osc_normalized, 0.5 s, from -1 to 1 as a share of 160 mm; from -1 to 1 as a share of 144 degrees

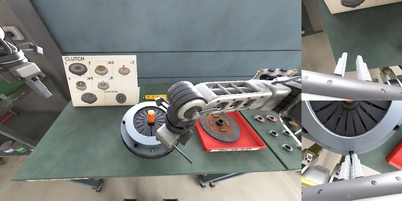R 267 -69 137, 0 0 -100, 69 -73 0, 5. L 419 419 233, -1 0 -100, -34 -94 1, 24. Base. Head 0 45. Camera 121 0 491, 71 0 -71, 0 -100 0

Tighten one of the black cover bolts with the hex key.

[-0.004, 0.037, -0.001, -0.001, 0.000, -0.436, 1.00, 0.000, 0.000, 0.000, 0.000, 0.000, 0.000, 0.57, 0.000, 0.000, 0.000, 0.000, 0.000]
